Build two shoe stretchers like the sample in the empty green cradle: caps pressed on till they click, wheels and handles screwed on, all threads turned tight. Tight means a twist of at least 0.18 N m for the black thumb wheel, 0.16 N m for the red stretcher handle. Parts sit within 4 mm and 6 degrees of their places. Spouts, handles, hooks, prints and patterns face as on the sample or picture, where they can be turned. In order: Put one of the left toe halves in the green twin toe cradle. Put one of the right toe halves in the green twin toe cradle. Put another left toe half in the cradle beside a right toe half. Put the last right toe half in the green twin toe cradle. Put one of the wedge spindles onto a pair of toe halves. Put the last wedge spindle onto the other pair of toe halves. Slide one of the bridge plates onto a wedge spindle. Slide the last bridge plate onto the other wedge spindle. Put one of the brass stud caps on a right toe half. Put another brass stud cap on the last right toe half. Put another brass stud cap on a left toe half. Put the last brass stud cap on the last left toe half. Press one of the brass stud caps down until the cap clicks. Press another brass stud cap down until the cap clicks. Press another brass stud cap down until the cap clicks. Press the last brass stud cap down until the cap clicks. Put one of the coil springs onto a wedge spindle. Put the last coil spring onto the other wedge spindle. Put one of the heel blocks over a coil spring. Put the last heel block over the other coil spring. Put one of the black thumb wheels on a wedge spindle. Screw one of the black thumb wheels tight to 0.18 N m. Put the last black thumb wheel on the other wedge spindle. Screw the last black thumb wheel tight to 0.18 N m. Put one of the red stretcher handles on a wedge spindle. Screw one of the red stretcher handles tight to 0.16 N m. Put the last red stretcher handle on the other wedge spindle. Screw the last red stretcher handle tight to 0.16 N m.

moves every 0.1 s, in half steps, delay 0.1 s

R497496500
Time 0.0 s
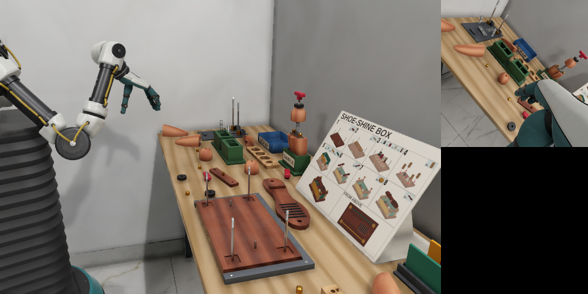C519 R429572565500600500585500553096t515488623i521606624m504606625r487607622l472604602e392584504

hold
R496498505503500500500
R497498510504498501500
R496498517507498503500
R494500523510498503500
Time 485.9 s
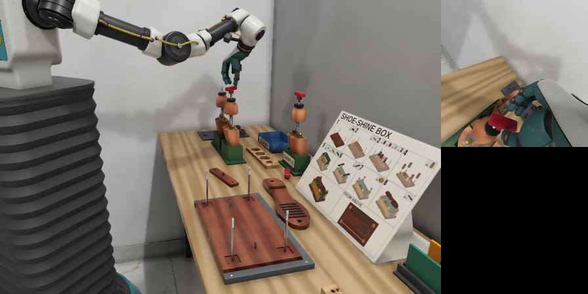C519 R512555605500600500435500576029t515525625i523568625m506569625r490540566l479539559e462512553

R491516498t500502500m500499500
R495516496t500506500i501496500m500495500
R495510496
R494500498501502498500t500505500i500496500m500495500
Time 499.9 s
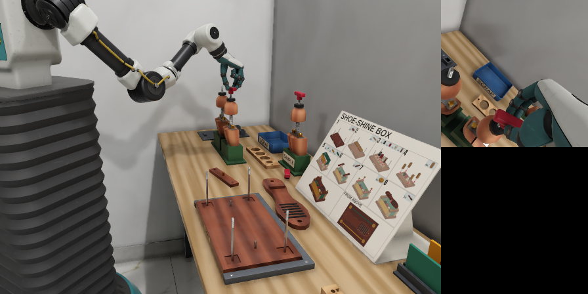C519 R512560605500600500590500545014t514533624i524561625m506563625r490542557l478541551e440549544

hold
hold
hold
hold
hold
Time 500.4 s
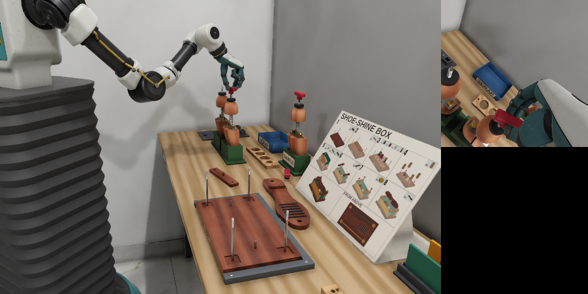C519 R512560605500600500589500545014t514533624i524561625m506562625r490542556l478541551e440549544

R496496502
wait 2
R498498499500526500500
R502498497500552500500
R501496498500556500500
R498496499498548499500t508528488i498489496r500501499
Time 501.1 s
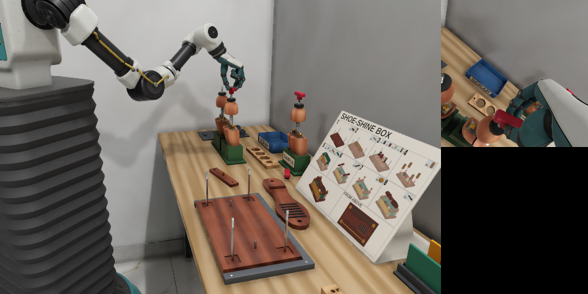C519 R512560605500600500597500523014t513532624i524560625m506563625r490542556l478541551e438548550

R497496500498528499500
R497496498500510500500
Rt511528488m499483492
hold
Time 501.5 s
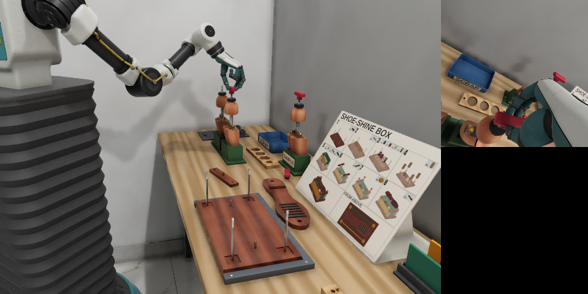C519 R512560605500600500600500507014t512533624i524560625m507564625r490543556l478541551e437547552

R497496500
hold
R497496500500510500500
R497496500500524500500t512529488
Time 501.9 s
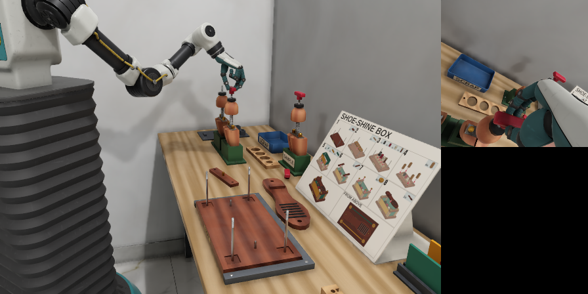C519 R512560605500600500600500504014t512533624i524560625m508564625r490543556l478541551e436547553

R496496499500526500500
hold
R497496500500506500500
Rt513529488m497482492
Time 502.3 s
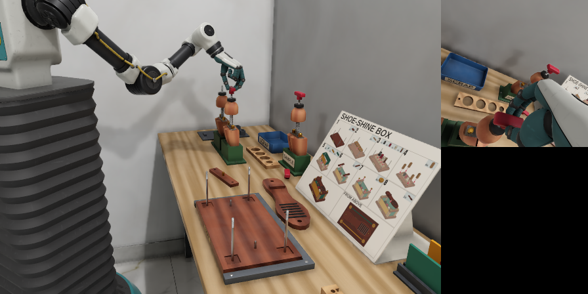C519 R512560605500600500600500493014t512533624i524560625m508564625r490543556l478541551e436546555

hold
Rt507515495i499495498m499490496
Rt499500500i500499500m501500500
Rt500498500i500502500m501502500
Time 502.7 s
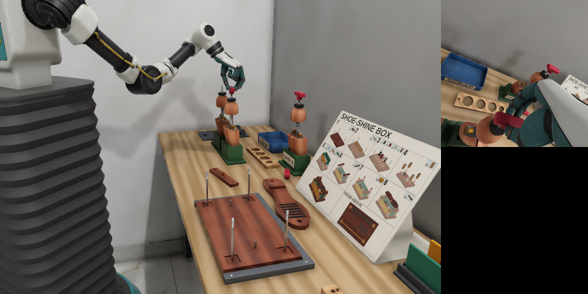C519 R512560605500600500600500493016t512531624i524560625m507564625r490543556l478541551e436545555

Rt500497500i500504500m501504500
Rt502491500i500510500m501509500r500499502l500499502
Rt503490500m500508500r500497503l501497503
R497496498t503494500m499503500r500499505l501498505
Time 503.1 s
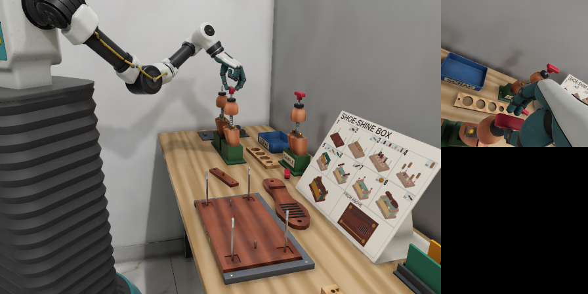C519 R512560605499600500600501492032t513523624i524569625m508572626r490542558l478540553e436545556

Rt502499500m498499500r500499503
Rr500500502
Rr500500502l500500502
Rr500500502
Rr500500502l500500502
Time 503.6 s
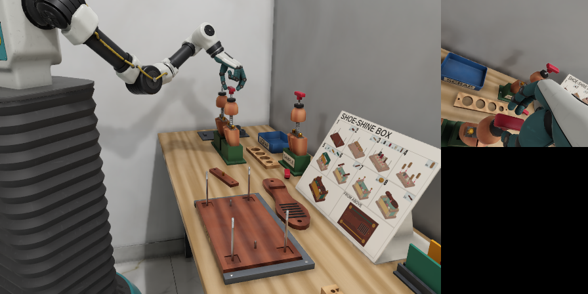C519 R512560605499600500600501492034t515522624i524571625m506571626r490541563l478539557e436545555

Rr500500502
R497492500t500498500i499503501m500502500r500500502l501500502
R497484500r500500502
R497468498t501504499i499500500m500498499r500499502
R498448493500502497500t501509499i500496499m500495499r500500499l500501499
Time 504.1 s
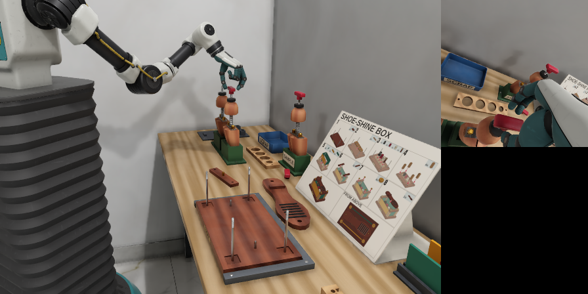C519 R512558605499600500600501492037t515521624i523573626m506573626r490541565l479539559e436544556

R502444481497510495500t500503500i500498500m500499500r500500501l500501500
R507456462493520489500t500506499i500496499m500497499r500500499l500500499
R508472458492520488500t500496501i500500501m500501501r500500501l500499501
R506482467493516492500i500501500
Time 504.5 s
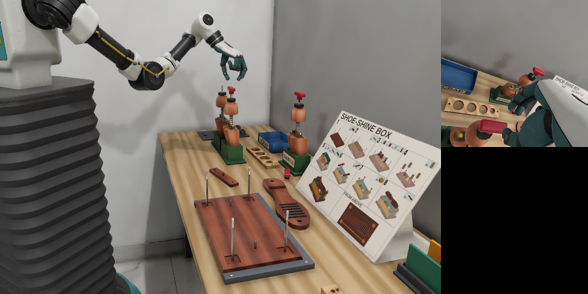C519 R514549599505600497598495483026t515528623i523569625m506569625r490540565l479539559e438543557

R502488481497510495500r500500501l500500501
R501492493
hold
hold
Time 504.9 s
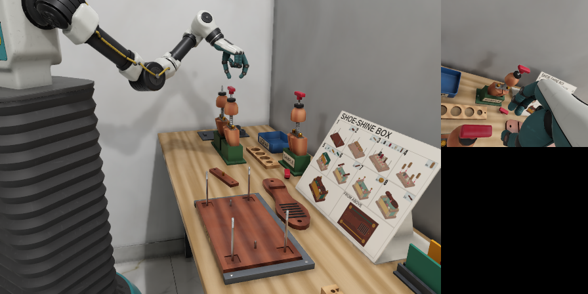C519 R515547596508600494597491477032t515523625i523571625m506570626r490540566l478539560e439543556

hold
B500499504
R496496499 B499495515
B499490532
B499486547
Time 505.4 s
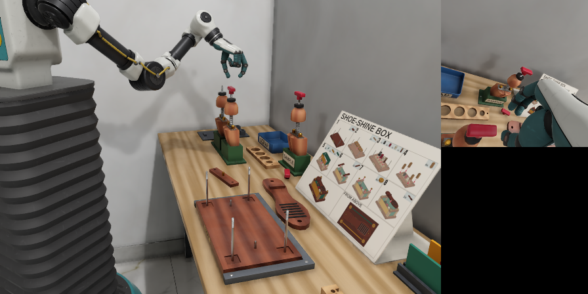C519 R513547603508600495598491482032t515523625i523571625m506570626r490540566l478539560e439543559

B499483558
B498480565
B498480567
B499481564
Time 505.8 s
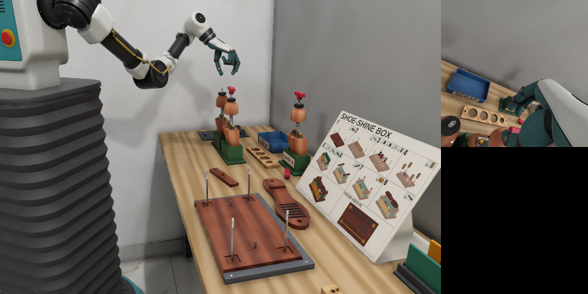C519 R505547626509600496600491501032t515523625i523571625m506570626r490540566l478539560e440543570

R493496499500500500500 B499483558
B499486546
B499490531
B500496514
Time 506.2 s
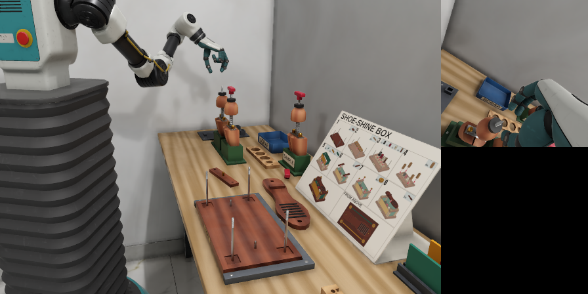C519 R495547643509600497599492514032t515523625i523571625m506570626r490540566l478539560e438543577

hold
hold
hold
hold
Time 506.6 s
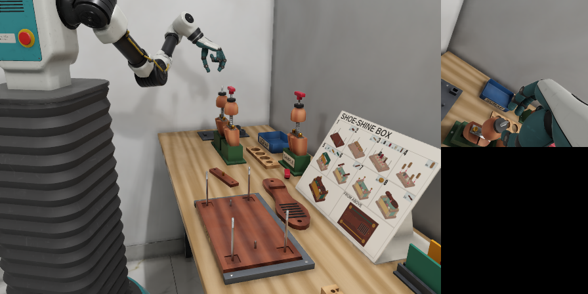C519 R494547644509600498598491515032t515523625i523571625m506570626r490540566l478539560e438543579

hold
R508500493499504502500
R514504486498508503500
R531514474498514506500
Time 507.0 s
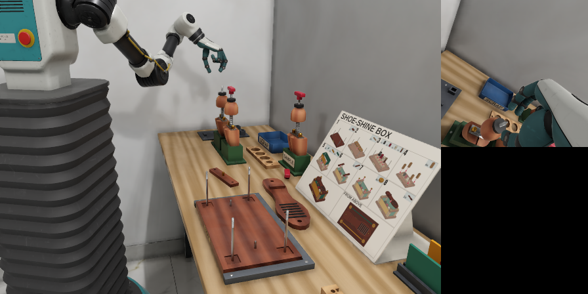C519 R496548643508600496599493513032t515523625i523571625m506570626r490540566l478539560e440542578

R548524462497520507500
R564532452495524506500
R575540445495524506500
R577546439496520505500
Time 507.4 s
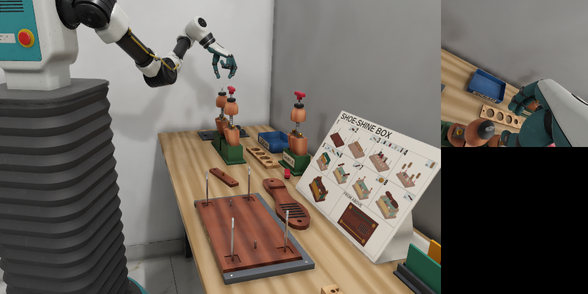C519 R507554635502600493600498499032t515523625i523571625m506570626r490540566l478539560e447542575

R574548436499516502500
R570550435500512500500
R564548433500508497500
R560548425
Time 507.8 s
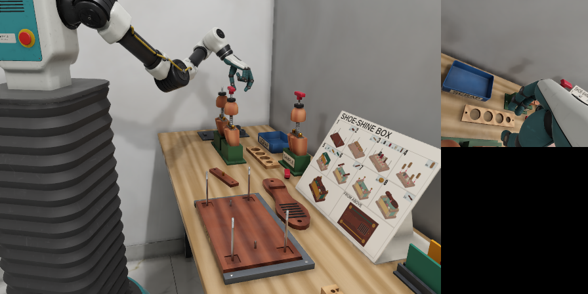C519 R523566622500600492599499488032t515523625i523571625m506570626r490540566l478539560e458543565

R554548420501502496500
R544546413501504496500
R534544407
R519538400503504500500
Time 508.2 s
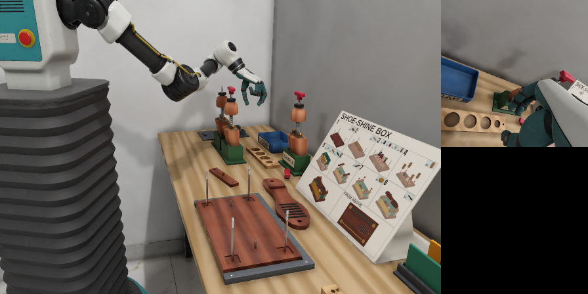C519 R536578602502600492599497485032t515523625i523571625m506570626r490540566l478539560e470547540

R508534397502506501500
R509540399502504504500
R517550406501504506500
R529558416502502504500
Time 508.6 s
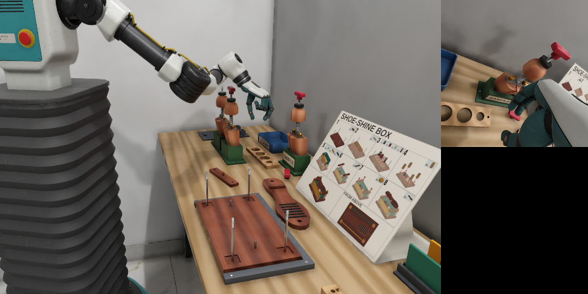C519 R539588581500600493598499482032t515523625i523571625m506570626r490540566l478539560e480538514

R539564426503500502500
R547568432504498501500
R550570435
R553570440504498498500
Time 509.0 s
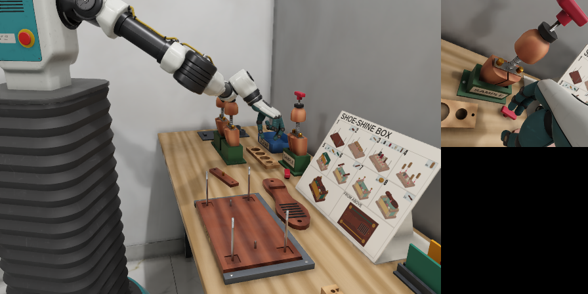C519 R549603566498600496598501483032t515523625i523571625m506570626r490540566l478539560e482533505

R553570443505496497500
R547562453504496498500
R538550462504496498500
R526534474
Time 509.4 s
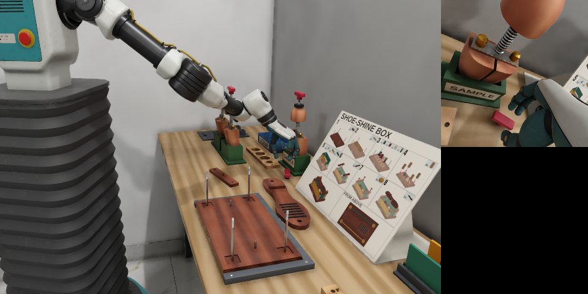C519 R560617555499600500599501485032t515523625i523571625m506570626r490540566l478539560e478539507

R515520484
R504506495
hold
hold
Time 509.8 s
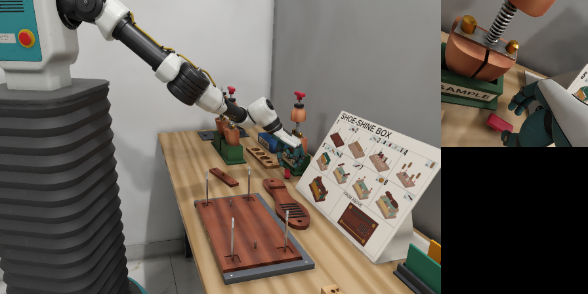C519 R562620553499600500599501486032t515523625i523571625m506570626r490540566l478539560e477541510

R497496500
hold
R496500502
R495508503501498498500
R495518503
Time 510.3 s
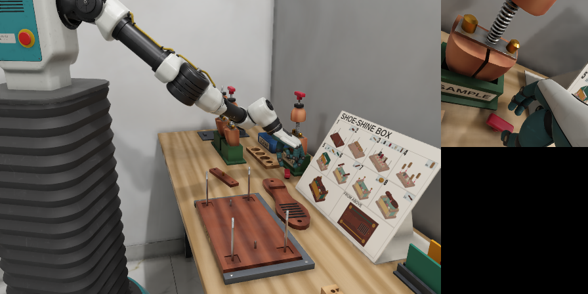C519 R562621553500600500599500486032t515523625i523571625m506570626r490540566l478539560e476542511

R496528502
R498530503
R496524502
R496514502
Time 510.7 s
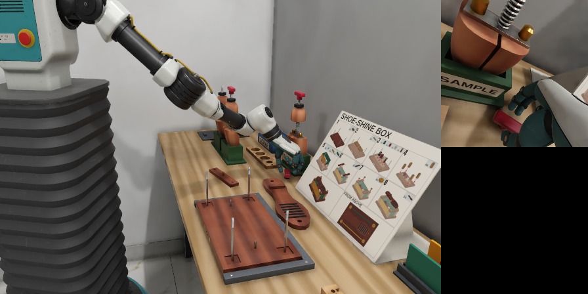C519 R562628554500600500599500487032t515523625i523571625m506570626r490540566l478539560e473546517

hold
hold
hold
Rt500513500i500489501m500487500
hold
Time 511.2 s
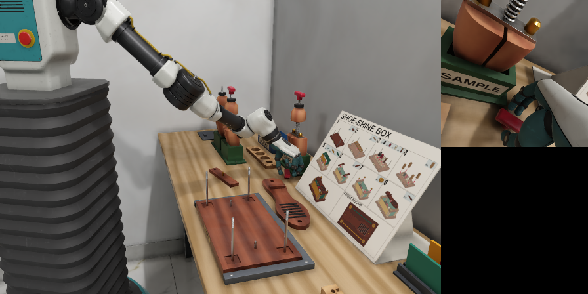C519 R562629554500600500599500487032t515523625i523570625m506570626r490540566l478539560e473547519

Rt500509500i500488500m500493499
Rt500503499i500497499m500497499
Rt500510497i499496498m500495497r500500499l501500499
Rt501517494i499494497m500492496r500500497l501500497
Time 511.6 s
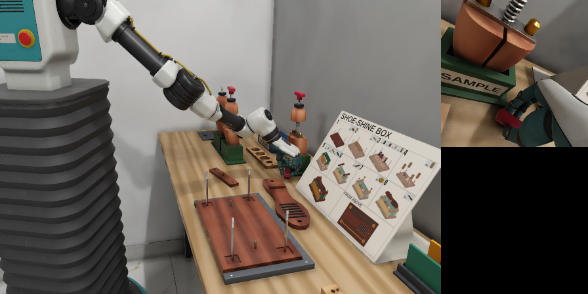C519 R562629554500600500599500487017t515530625i524562626m506562626r490540566l478539560e473547519

Rt502520493i499491497m499490496
Rr500500497l501500497
R496490499m499490496r500500497l501500497
R496482499
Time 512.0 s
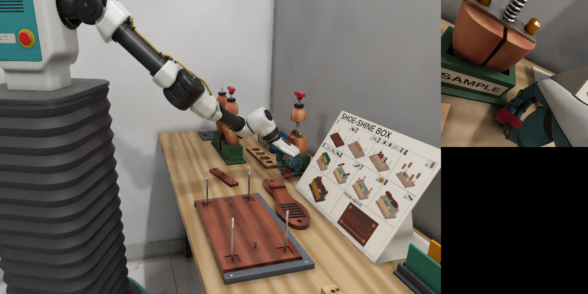C519 R562629554500600500599500487015t515532624i524562626m506561626r490540562l479539556e473547518

R498468499r500500497l500500498
R498454499l500500498
R496454499t502518494r500501497l500500498
R497464500500498500500
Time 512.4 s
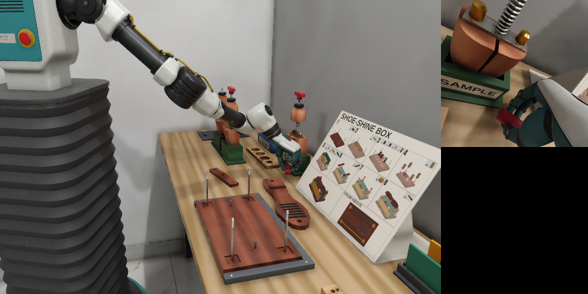C519 R562622554500600500599500487015t515532624i524562626m506561626r490540559l479539554e476542510

R496476502r500501498l500501499
hold
hold
Rr499501499l500501499
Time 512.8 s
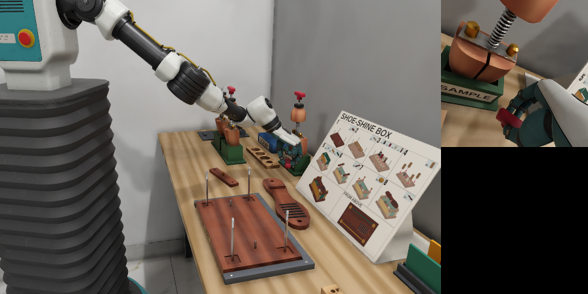C519 R562619554500600500599500487015t515532624i524562626m506561626r490541557l479540552e478540508

R497496500
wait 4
R492486507
R487476513498500499500
R477462522497500498500
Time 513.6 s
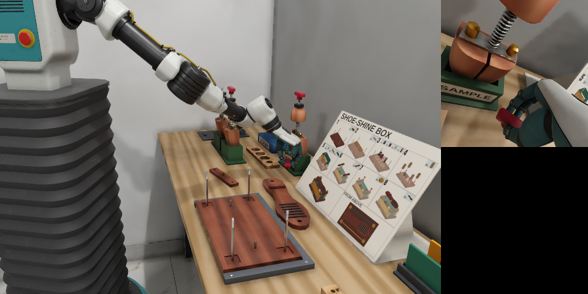C519 R561617555500600500599500487015t515532624i524562626m506561626r490542556l478541551e478539507

R467448535498500496500
R458432549498500496500
R453424559497498498500
R452424567496498499500
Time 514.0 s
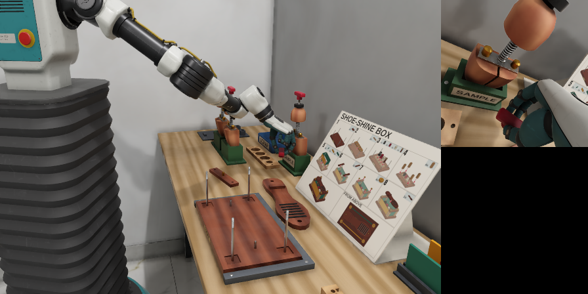C519 R555608561503600499599497487015t515532624i524562626m506561626r490542556l478541551e481534503

R453426572497496500500
R456430577499494502500
R458434579499492502500
R459436583498490503500
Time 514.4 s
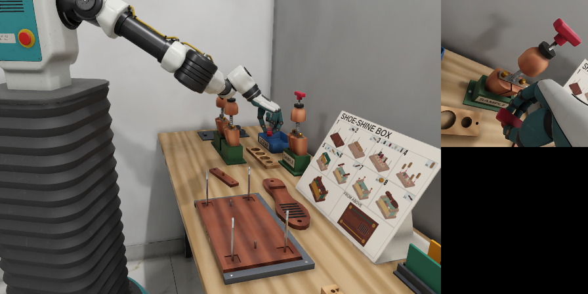C519 R545591578504600497600496491015t515532624i524562626m506561626r490542556l478541551e482534510

R461438584498490503500
R463436585498490503500
R462432582496490502500
R462428580496490499500
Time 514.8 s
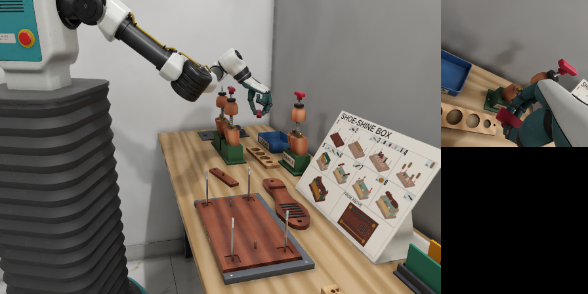C519 R537578596502600495600498498015t515532624i524562626m506561626r490542556l478541551e476543528

R462426577497488498500
R455426572497488495500
R449430567498490493500
R438442571501492496500
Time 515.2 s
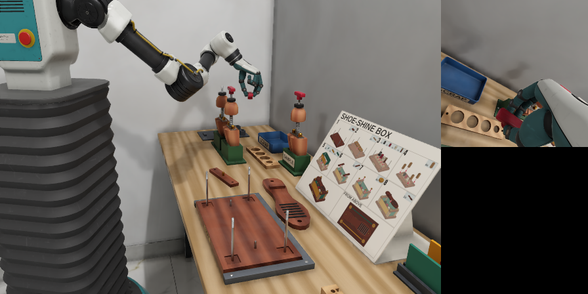C519 R528563612505600493600496507015t515532624i524562626m506561626r490542556l478541551e467546548

R433456572501492498500
R427470575503490502500i498490496r500501499l500501500
R427480575505492504500
R436490567506494505500
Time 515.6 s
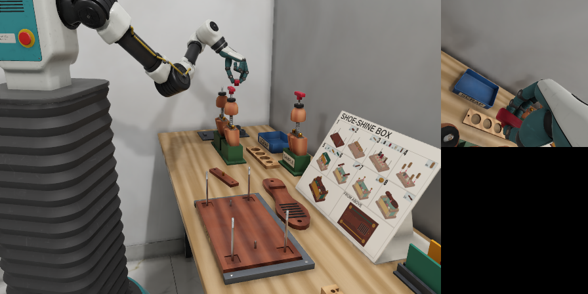C519 R514555628505600495599496513015t515532624i524562625m506561626r490542556l478542551e454546565

R449492554506494505500
R466494537505496504500
R478496521503496502500
R488496508
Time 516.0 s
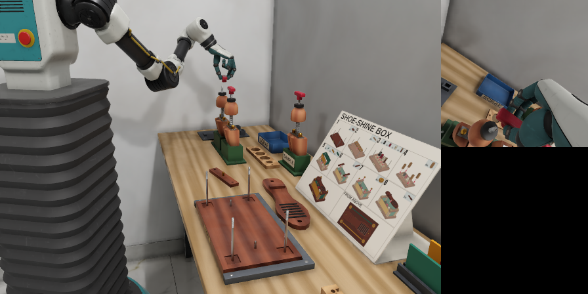C519 R504554639502600498599498516015t515532624i524562625m506561626r490543556l478542551e448544572

hold
hold
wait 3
R498496496
hold
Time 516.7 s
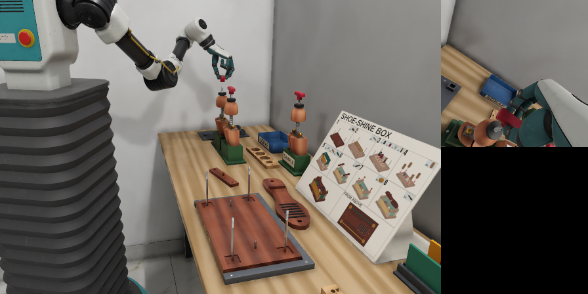C519 R503554640502600498598498517015t515532624i524562625m506561626r490543556l478542551e447544572

hold
hold
R495502493
R492510491
R492516491499500502500
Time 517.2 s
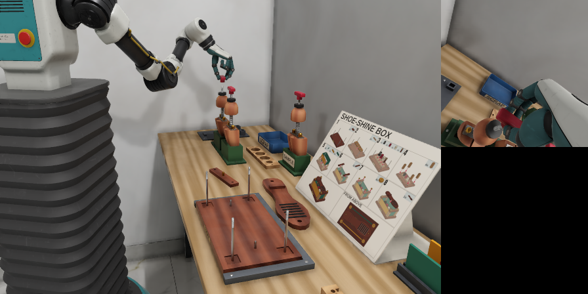C519 R503556639502600498599498517015t515532624i524562625m506561626r490543556l478542551e447546571

R492520494
R495518496
R497514498
R498506499
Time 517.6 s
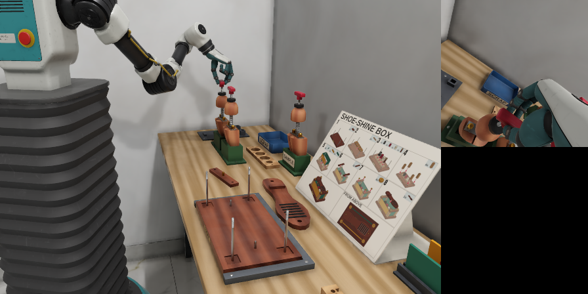C519 R502560638501600498598499517015t515532624i524562625m506561626r490543556l478542551e447547569

R497500498
Rt503518494i498491498
hold
R497500498500506500500t503520493i498490497m499489495
R498498496502542501500t503521493
